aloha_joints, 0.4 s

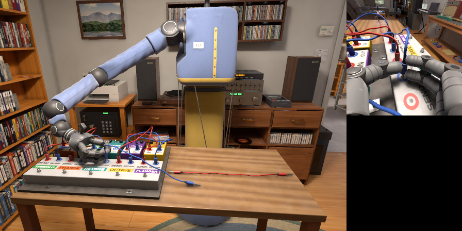R joints 36 55 -41 68 -61 44 106, 800 -434 92, 26 92 -30, 96 -27 2, 5, tips 0 -15 159, 15 11 161, -15 13 162. Torso joints 814. Base. Camera 1542 -36 537, -94 -13 -33, -13 99 -1
[0.627, 0.966, -0.716, 1.182, -1.073, 0.775, 1.847, 0.03, 0.000, -0.015, 0.159, 0.015, 0.011, 0.161, -0.015, 0.013, 0.162, 0.814, 0.000, 0.000, 0.000]

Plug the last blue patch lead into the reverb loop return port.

[0.629, 0.970, -0.709, 1.196, -1.081, 0.760, 1.869, 0.12, 0.000, -0.021, 0.159, 0.015, 0.020, 0.160, -0.015, 0.020, 0.160, 0.814, 0.000, 0.000, 0.000]
